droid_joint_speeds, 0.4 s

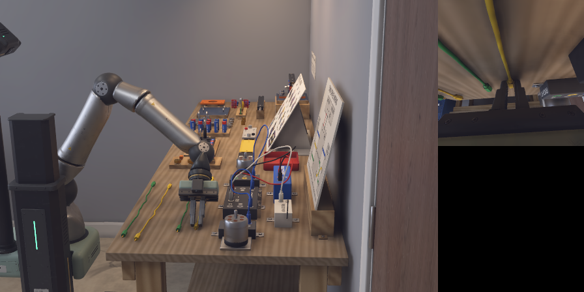R joints 82 24 -22 104 -46 53 -74, -204 -485 16, -71 0 -71, 0 -100 0, 11. Torso joints 329. Base. Camera -1801 -705 670, 96 9 -26, 9 -100 -2

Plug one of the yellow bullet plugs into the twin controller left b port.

[0.06, -0.14, 0.02, -0.14, 0.26, 0.12, -0.03, 1.00, 0.000, 0.000, 0.000, 0.000]
